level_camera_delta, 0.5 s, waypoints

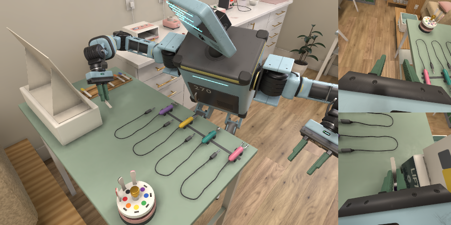R -293 586 817, 21 79 -57, -65 -33 -69, 11. L 381 513 394, -62 65 -43, -56 0 83, 47. Base. Camera 685, 0 63 77, 100 0 0

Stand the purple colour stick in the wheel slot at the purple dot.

R575477380493463554489 L500500500 B500500500
